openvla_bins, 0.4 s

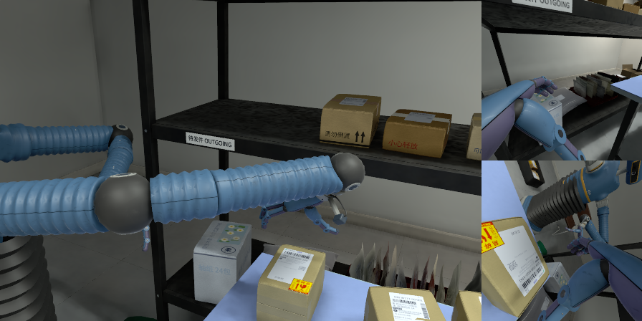R 156 186 1066, 9 75 66, -97 -8 23, 116, tips 15 -49 122, 23 135 125, 6 135 125, -11 136 120. L -250 251 1349, 66 75 -3, -53 45 -71, 116, tips 15 47 125, 23 -132 127, 6 -132 128, -11 -133 123. Camera 731, 1 -94 -34

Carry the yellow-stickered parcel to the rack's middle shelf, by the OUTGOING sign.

129 148 129 116 146 155 255 128 128 128 128 128 128 128 128 128 128 128 128 128 128 128 128 128 128 255 128 128 128 128 128 128 128 128 128 128 128 128
